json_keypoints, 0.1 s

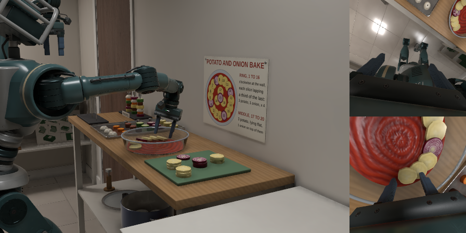R 576 -173 41, -16 18 -97, -49 84 24, 57. L 252 142 389, 0 0 -100, 0 -100 0, 110. Base. Camera -504 -1318 420, 70 69 -19, 70 -71 0
{"right": {"points": [595.1, -195.2, 157.7, 595.1, -205.5, 32.1, 557.6, -140.6, 50.5]}, "left": {"points": [251.8, 141.8, 508.5, 251.9, 76.5, 388.7, 251.8, 206.5, 388.4]}, "base": [0.0, 0.0, 0.000]}

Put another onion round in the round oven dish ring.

{"right": {"points": [592.1, -207.4, 193.6, 594.7, -221.9, 67.0, 552.8, -149.3, 87.1]}, "left": {"points": [251.8, 141.9, 508.4, 251.9, 76.7, 388.6, 251.8, 206.7, 388.3]}, "base": [-0.1, -0.1, 0.000]}
